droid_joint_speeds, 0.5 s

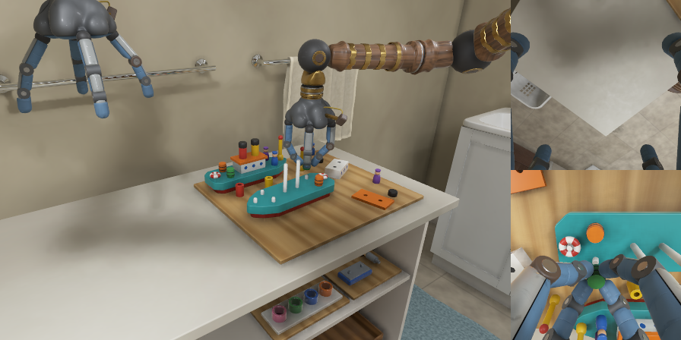R joints 42 66 -97 109 65 -92 20, 600 -109 110, 0 0 -100, 66 75 0, 17, tips 0 -18 179, 19 0 178, 0 19 179, -19 0 179. L joints 68 101 -94 107 -80 83 -52, 639 414 348, 0 0 -100, 0 -100 0, 195, tips 0 110 179, 110 0 179, 0 -110 179, -110 0 179. Torso joints 412. Camera -105 504 501, 77 -48 -42, -53 -85 0

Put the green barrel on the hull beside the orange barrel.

[0.00, -0.04, -0.08, -0.06, -0.06, 0.08, -0.02, 0.99, 0.000, 0.000, 0.000, 0.000, 0.000, 0.000, 0.000, 0.000, 0.000, 0.000, 0.000, 0.000, 0.00, 0.00, 0.00, 0.00, 0.00, 0.00, 0.00, 0.00, 0.000, 0.000, 0.000, 0.000, 0.000, 0.000, 0.000, 0.000, 0.000, 0.000, 0.000, 0.000, 0.002]
